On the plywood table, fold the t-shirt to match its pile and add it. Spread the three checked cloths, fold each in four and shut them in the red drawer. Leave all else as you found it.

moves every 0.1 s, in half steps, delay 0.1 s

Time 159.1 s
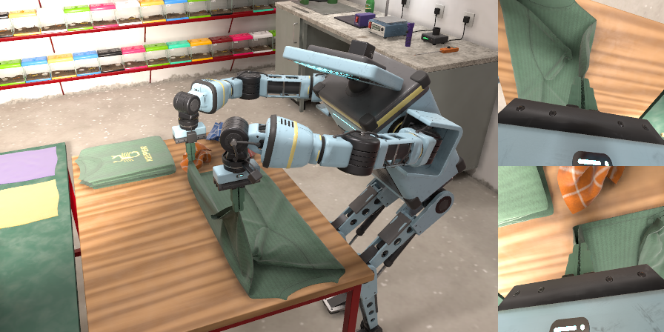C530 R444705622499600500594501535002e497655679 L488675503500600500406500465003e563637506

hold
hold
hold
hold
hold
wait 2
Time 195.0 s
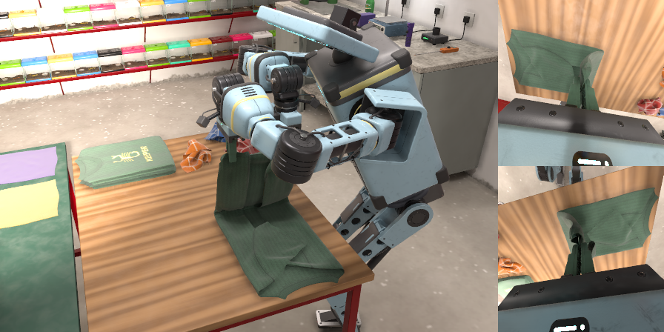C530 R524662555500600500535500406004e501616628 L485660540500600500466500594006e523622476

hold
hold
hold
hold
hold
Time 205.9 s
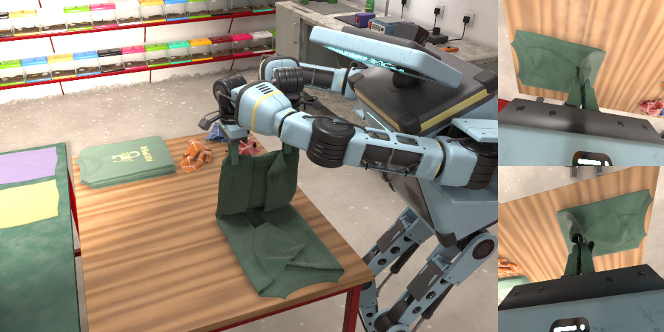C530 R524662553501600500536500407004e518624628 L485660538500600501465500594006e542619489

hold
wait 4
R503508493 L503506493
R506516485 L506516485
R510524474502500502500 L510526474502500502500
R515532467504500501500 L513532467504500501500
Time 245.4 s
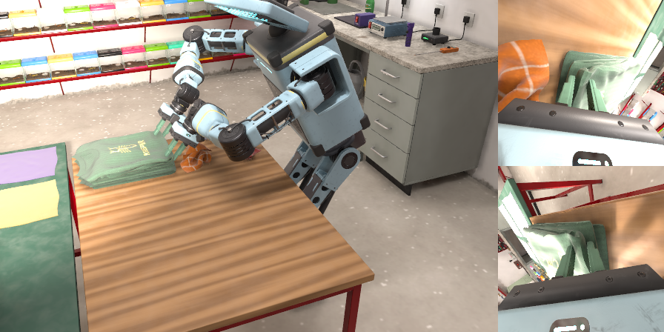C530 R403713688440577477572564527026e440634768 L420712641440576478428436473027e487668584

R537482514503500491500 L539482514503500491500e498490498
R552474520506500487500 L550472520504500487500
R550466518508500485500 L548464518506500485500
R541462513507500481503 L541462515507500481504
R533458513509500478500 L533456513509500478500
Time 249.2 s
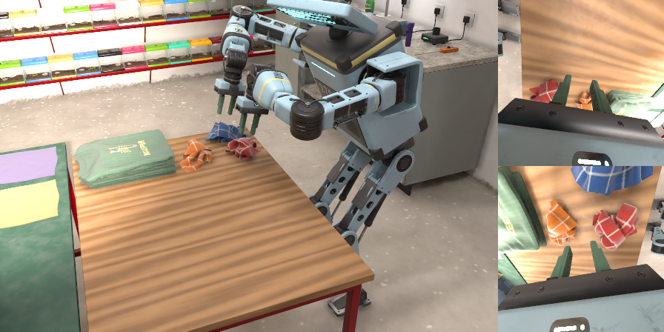C530 R474683673476597489588526541035e491611754 L494682628477597489412474459036e539641565

hold
R516510499501502496500 L504500489501502496500
R538518500503502493500 L511498478503502493500
R557528499504502489500 L515498467506504489500
R569534499506504485500 L517496459506504485500
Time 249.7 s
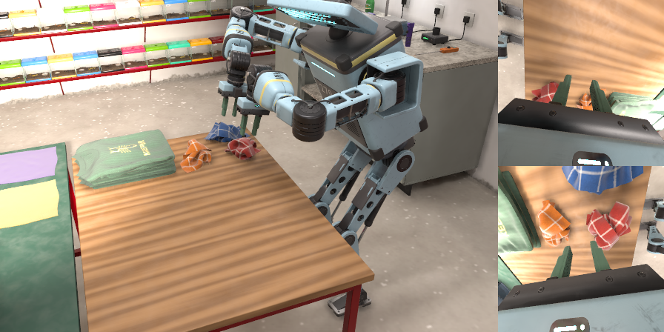C530 R481687673481598491589521540035e490612752 L496682624481598492410480461036e542641561

R575540500508506485500e489508471 L519496454506504485500
R575540502508506485500e489506473 L519496456508504485500
R575538502506504485500 L519496456508506485500
R573536500506504485500 L517498457506506485500
R561530500506504487500 L514498463504504487500e520492476
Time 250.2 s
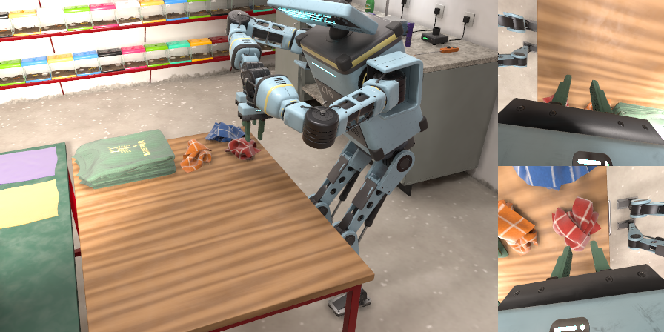C530 R501697673495600498593506536035e487616745 L501681612495600498407495464036e549642552

R545524501504502489500 L512498474504502489500e515486481
R524512500 L506498487e509490490
hold
R500500500 L500500500
hold
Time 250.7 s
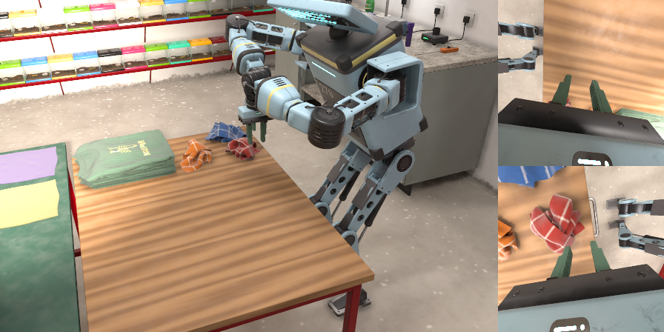C530 R507700673500600500594500535035e486617742 L503680608500600500406500465036e551640550

hold
hold
hold
R498500500
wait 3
R498510502500504500497
R499520504500508500500
R499534504500512500500
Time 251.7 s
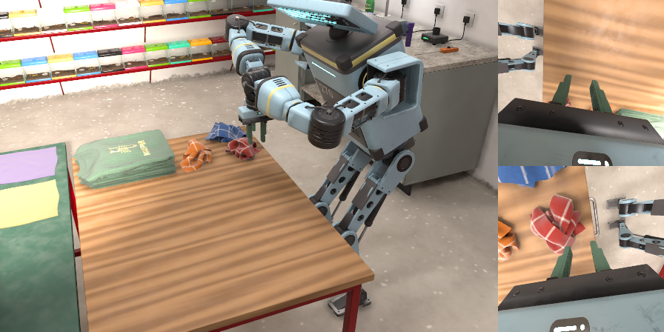C530 R507702673500600500594500533032e486619742 L503680608500600500406500465036e551640550

R499544506500514498500
R499548506500514498500
R497548507500514500496e497524492
R499548504500514502500
R500548502498514500500
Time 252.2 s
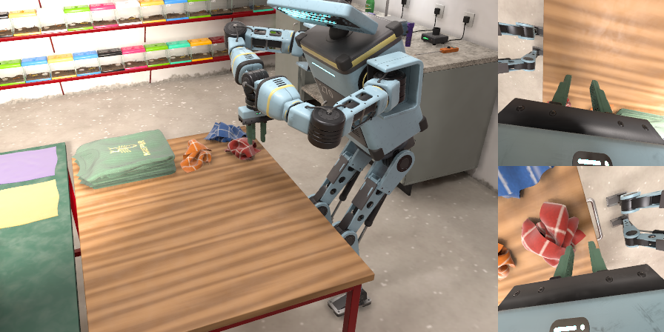C530 R507714675500600500598500521028e484626741 L503680608500600500406500465036e551640550

R500548500500510500500
R498546500500506500500
R500536500
R500526500
R500514500
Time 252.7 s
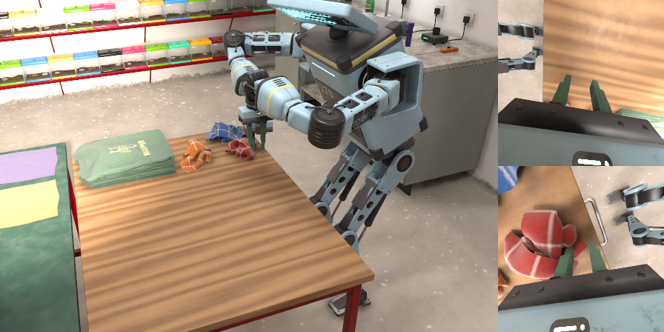C530 R507725675500600500599500514028e484633739 L503680608500600500406500465036e551640550

hold
hold
R498506500500500498490
R496506499
R494508499
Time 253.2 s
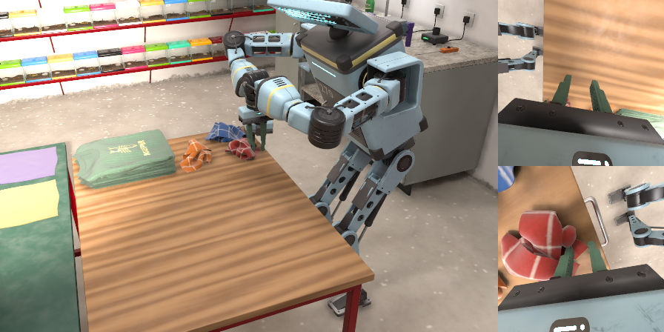C530 R506726675499600500599501514019e484634739 L503680608500600500406500465036e551640550

R496506501500500498491
R494506499500500498491
R496508501500498498497
R496508501
R496508501
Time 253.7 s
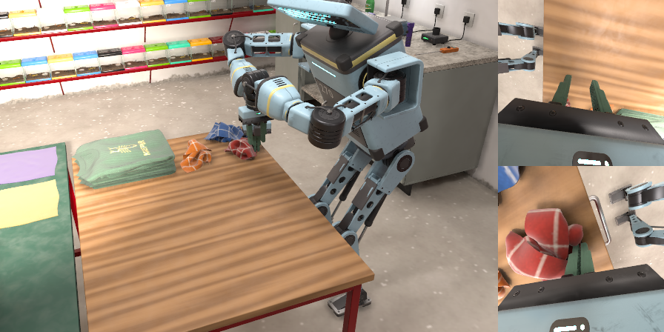C530 R505726675499600500599501515002e484634740 L503680608500600500406500465036e551640550

R494508501500500498495
R494508499
R494508499
R496508501500500500500
hold
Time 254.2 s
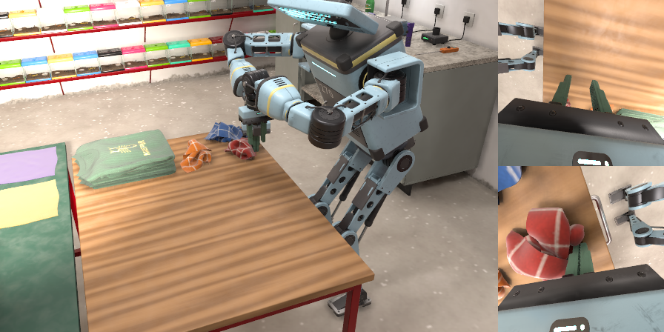C530 R504726675500600500599500515001e484634740 L503680608500600500406500465036e551640550

hold
R498494500 L500500498502500502500
R498480498500498500500e500480500 L503500493504500501500
R497458496500496500500 L508498488507500503500
R499440496500496500500 L512496484511500504500
R499432494500496500500 L512496484513500504500
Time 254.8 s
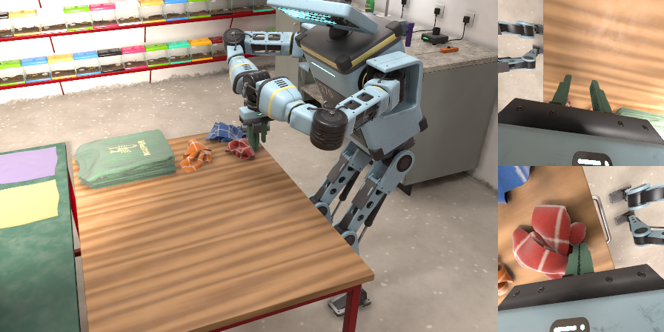C530 R503719674500600500599500517002e484628741 L504680606498600504406500465036e555641546

R497430492502494500500 L509498482513500504500
R494430491502494500500e505454505 L509498482513500504500
R494430491500494500500e507456507 L509498482513500506500
R492430489497494505500e508458509 L509496480515498506500
R489430486493494509500e510460512 L507496481517496507500
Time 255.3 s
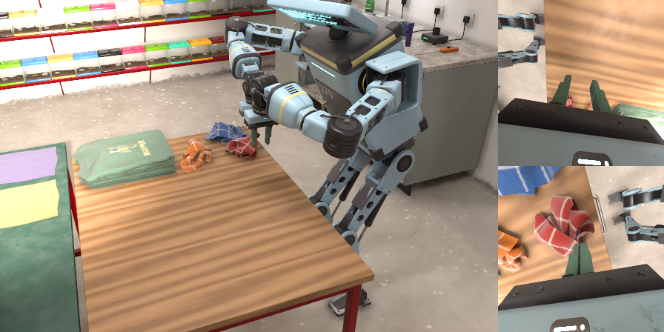C530 R502700672499600499598501522002e486616743 L506679601493598517406499465036e565643539

R487432484491494510500e512462510 L507498481517496507500
R485432482489494510500 L507498479517496507500
R483430481490494512500 L505496479517498507500
R483432481490496512500 L507500481517498507500
R478432477490496512500 L505496481517496507500
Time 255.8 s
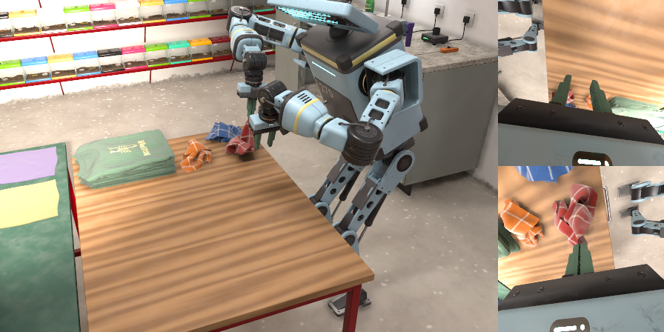C530 R498681667489599490596513526002e490607746 L508678596486594532407499462036e577646533

R478432475490494512500 L505496481517496507500
R478432475490494512500e515466504 L505496481517496507500
R478432475490494512500 L505496481517496507500
R478432475490494512500 L503496483517496507500
R478434475490494512500 L502496486517496507503
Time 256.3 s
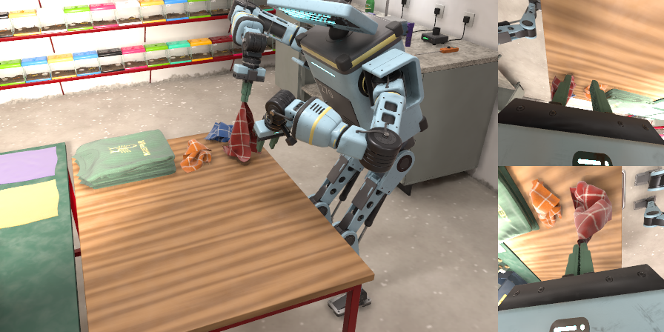C530 R492662660480596480592526529002e493600747 L509677591478586546409499459036e588648529

R478434475490496514500 L500496488518494509500
R479434473490496516500 L500496490518494509500
R479434473489496518500e513472496 L502496489516494510500
R477434473489496518500e513472496 L500496490516492510504
R477432471489496518500e511476492 L501494492516492510500
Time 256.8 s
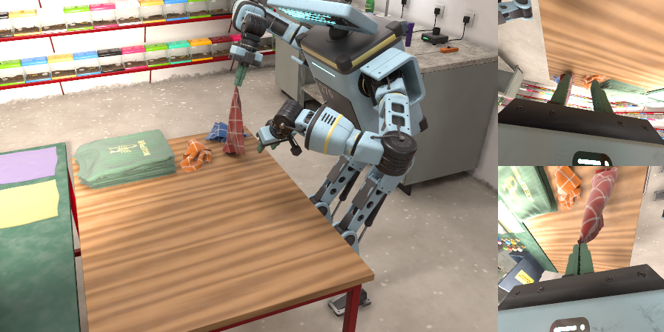C530 R486644653467590470586541530002e496593747 L510676587469575558411499454043e598650527

R477434469489496518500 L500496490516492510500
R477434469489496518500e500496488 L498496490516492510500
R477434469489496518500e495502485 L499494492516494510504
R477434469489496518500e501492484 L499494494516494510500
R476434467489496518500 L499494494516492510500
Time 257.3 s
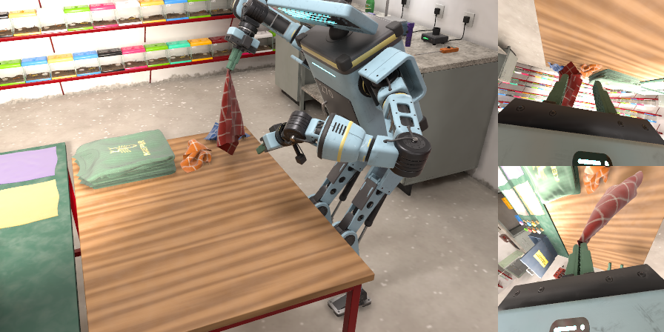C530 R479626645455580460577558528002e496590743 L509674585458563566415499447047e606650526

R478438467491496518500 L499496494515492508500
R479444471490496516500 L499494494515494508503
R484456478492498512500 L497496496511496506500
R487470484493498509500 L498498498507496505500
R494484491
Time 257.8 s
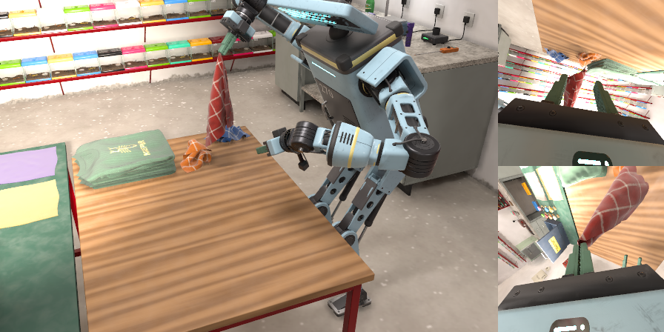C530 R474611638446569453567570525002e497588739 L509673584451551570418500443050e611651526

hold
hold
hold
hold
hold
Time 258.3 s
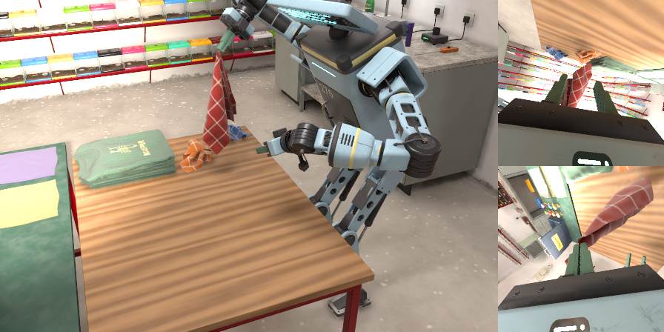C530 R473610637445568452566571525002e497588739 L509673584450550570419500442050e611651526

hold
hold
hold
hold
hold
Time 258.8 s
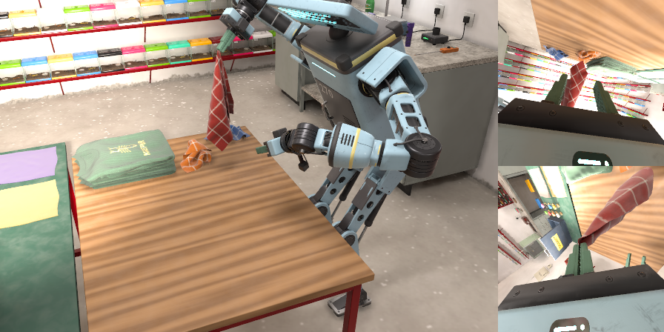C530 R473610637445568452566571525002e497588739 L509673584450550570419500442050e611651526

hold
hold
hold
hold
hold
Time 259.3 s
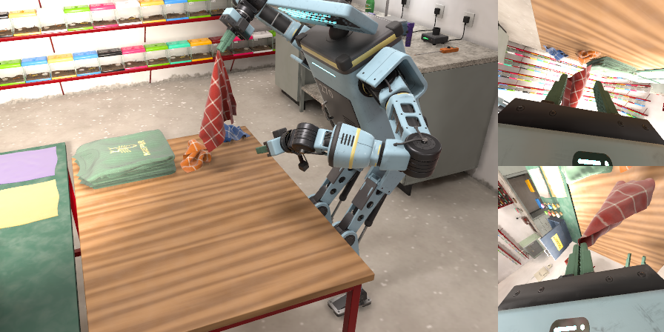C530 R473610637445568452566571525002e497588739 L509673584450550570419500442050e611651526

hold
hold
hold
hold
hold
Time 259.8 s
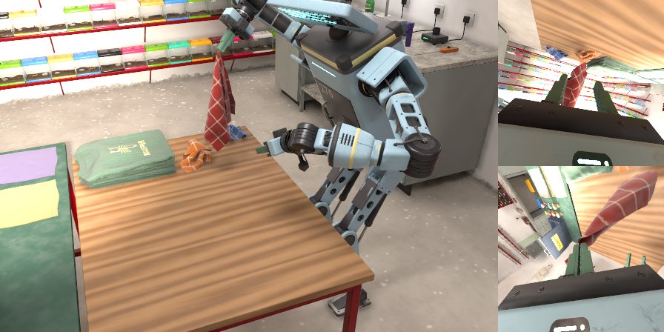C530 R473610637445568452566571525002e497588739 L509673584450550570419500442050e611651526

hold
hold
hold
hold
hold
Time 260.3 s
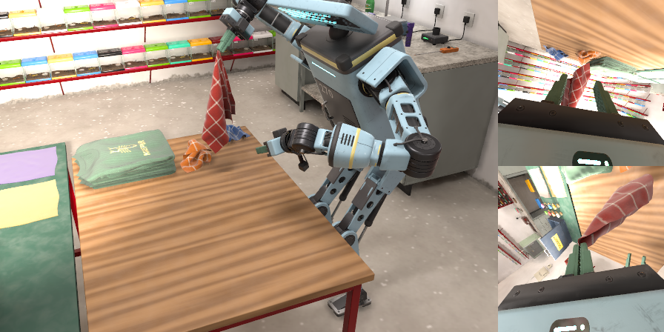C530 R473610637445568452566571525002e497588739 L509673584450550570419500442050e611651526

hold
hold
hold
hold
hold
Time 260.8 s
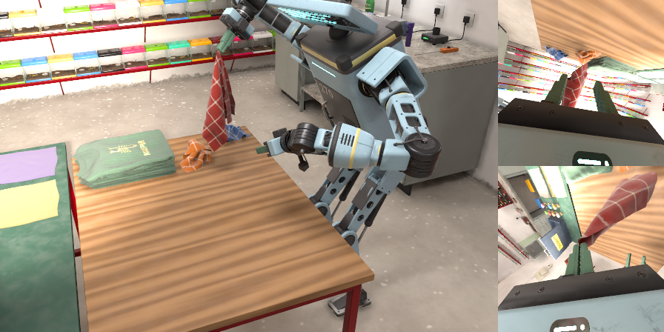C530 R473610637445568452566571525002e497588739 L509673584450550570419500442050e611651526

hold
hold
hold
hold
hold
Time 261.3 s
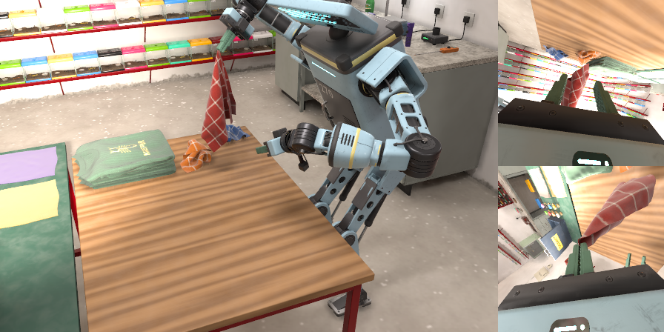C530 R473610637445568452566571525002e497588739 L509673584450550570419500442050e611651526

hold
hold
hold
hold
hold
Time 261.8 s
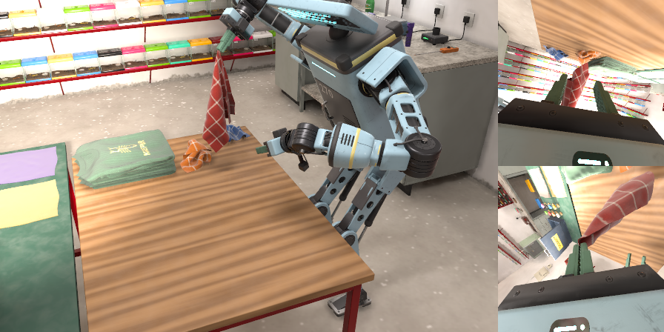C530 R473610637445568452566571525002e497588739 L509673584450550570419500442050e611651526

hold
hold
hold
hold
hold
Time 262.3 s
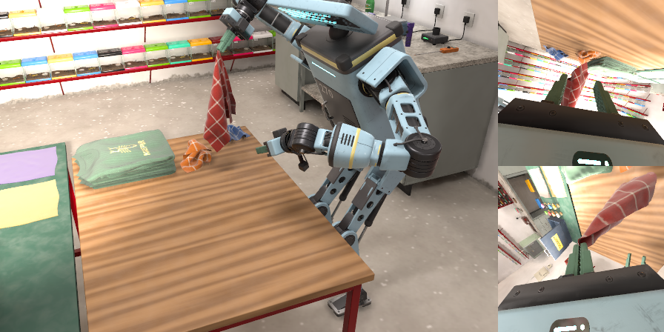C530 R473610637445568452566571525002e497588739 L509673584450550570419500442050e611651526

hold
hold
hold
hold
hold
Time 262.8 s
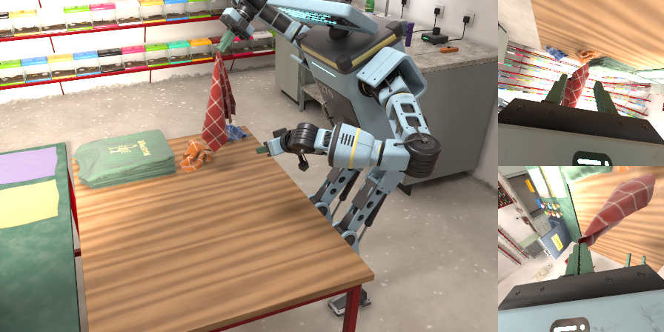C530 R473610637445568452566571525002e497588739 L509673584450550570419500442050e611651526

hold
hold
hold
hold
hold
hold
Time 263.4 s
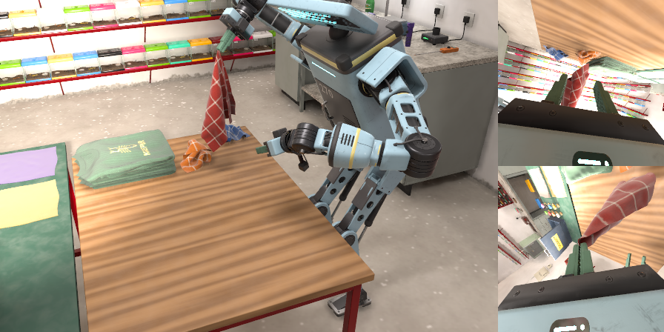C530 R473610637445568452566571525002e497588739 L509673584450550570419500442050e611651526

hold
hold
hold
hold
hold
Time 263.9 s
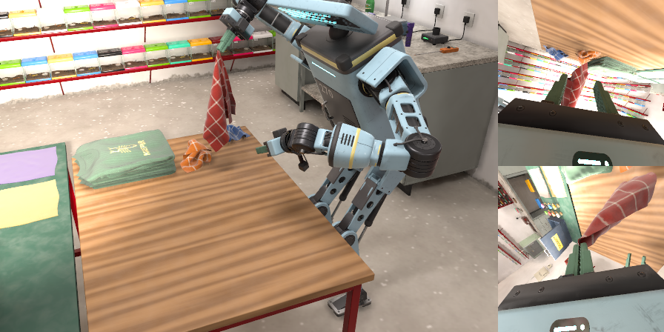C530 R473610637445568452566571525002e497588739 L509673584450550570419500442050e611651526

hold
hold
hold
hold
hold
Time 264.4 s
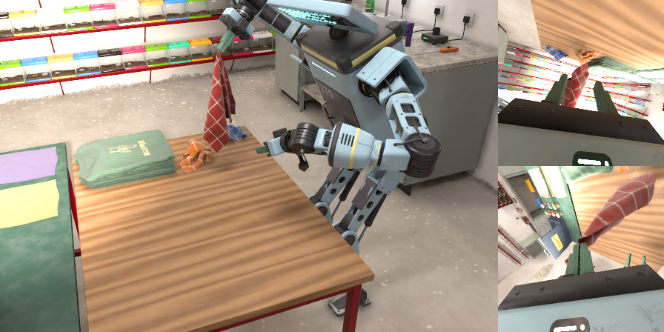C530 R473610637445568452566571525002e497588739 L509673584450550570419500442050e611651526

hold
hold
hold
hold
hold
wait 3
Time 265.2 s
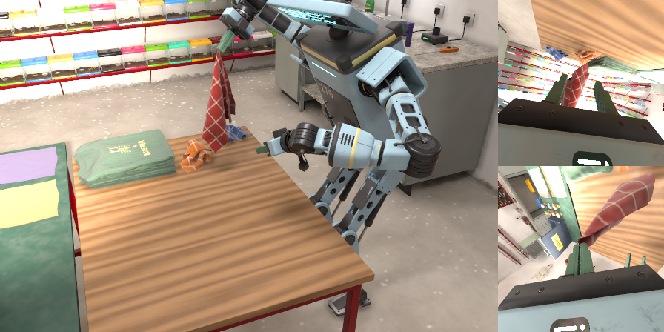C530 R473610637445568452566571525002e497588739 L509673584450550570419500442050e611651526

hold
hold
hold
hold
hold
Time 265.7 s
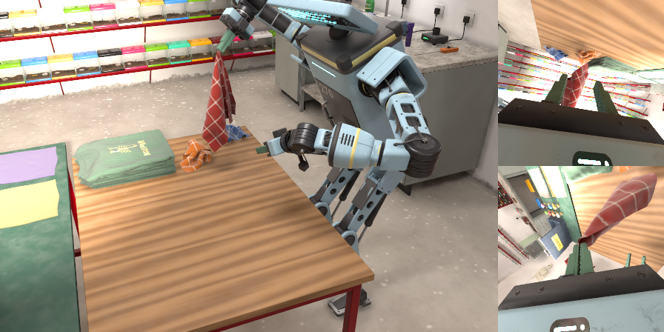C530 R473610637445568452566571525002e497588739 L509673584450550570419500442050e611651526

hold
hold
hold
hold
hold
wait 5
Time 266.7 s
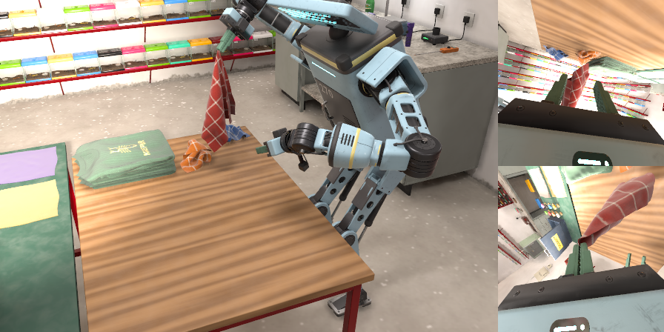C530 R473610637445568452566571525002e497588739 L509673584450550570419500442050e611651526

hold
hold
hold
hold
hold
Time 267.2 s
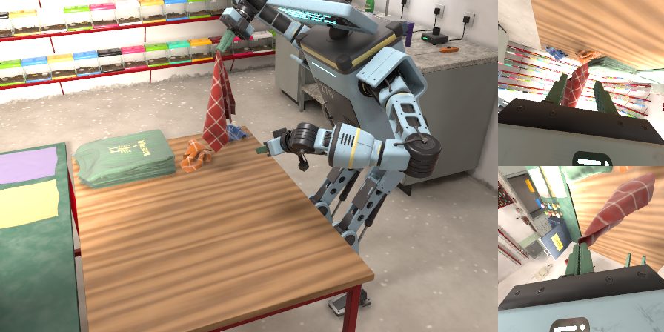C530 R473610637445568452566571525002e497588739 L509673584450550570419500442050e611651526

hold
hold
hold
hold
hold
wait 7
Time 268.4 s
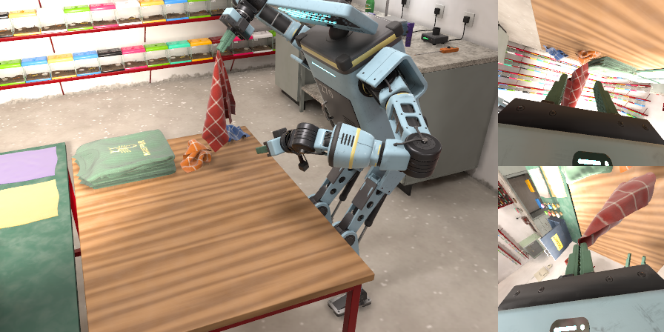C530 R473610637445568452566571525002e497588739 L509673584450550570419500442050e611651526

hold
hold
hold
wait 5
L496502515505500503500
L491504530509500507500
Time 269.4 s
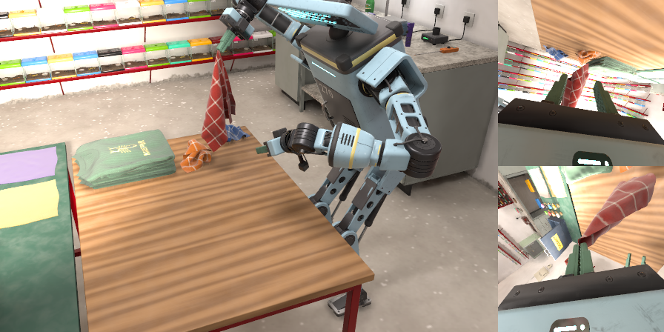C530 R473610637445568452566571525002e497588739 L509673585449549571419500442050e611651526

L486506547514502510500e485520505
L479506558516502512497
L479508566518500513500
L479508566520500513500
L479508566520500513500
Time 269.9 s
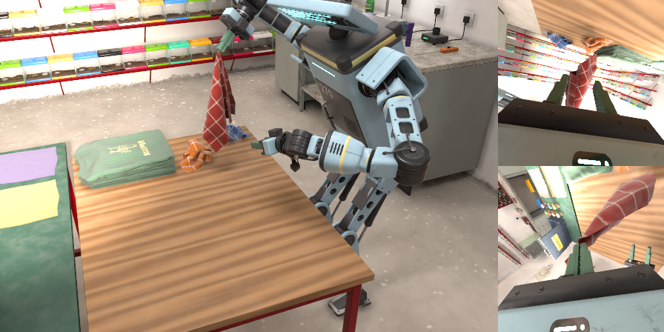C530 R473610637445568452566571525002e497588739 L504675601446532578418500443047e605661529

L476508565519500515500
L478508564518500513500e470552525
L480508562518500513500e472550529
L484506551514500510500
L489504534510500509500
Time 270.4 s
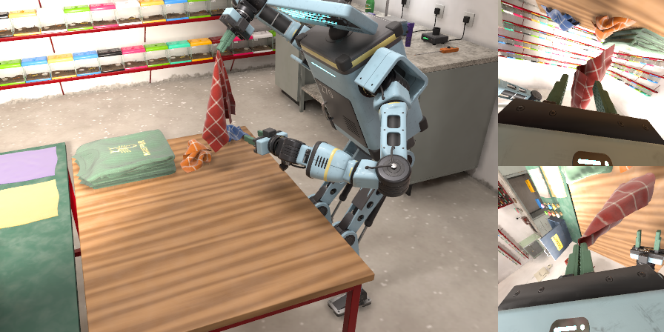C530 R473610637445568452566571525002e497587739 L498677617444512582418500443047e597674536

L495504517
L499500504502500502500
hold
hold
L490498504502504500496
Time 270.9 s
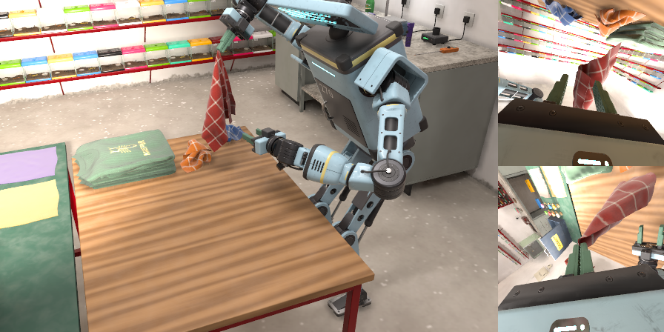C530 R473610637445568452566571525002e497588739 L497677619444508582418500443047e597677538

L483496507504508501491
L475492510509512505500
L469490511511514506496
L466490514511516506500
L466488514511516506495
